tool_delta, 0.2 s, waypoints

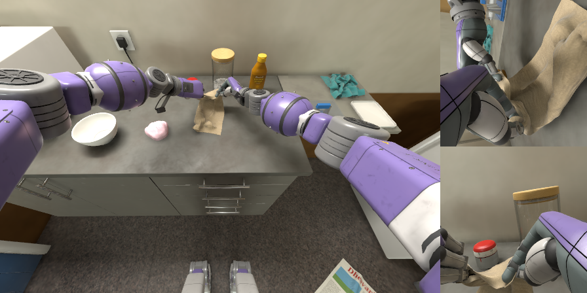R -13 430 587, -73 62 29, 8 -34 94, 0, tips 9 58 115, 21 30 113, 6 47 63, -10 43 56. L -101 437 579, -1 70 71, -100 1 -2, 0, tips 15 -40 124, 16 -54 125, 7 -45 63, -10 -43 56. Base. Head 0 54. Camera 1412, 0 81 58, 100 0 0

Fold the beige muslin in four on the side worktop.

R515486485500500501500t509511494i501496497m500498500r500499500 L500505472500502500500t501488496i502512495m500500500r500501501 B500499500 E498496
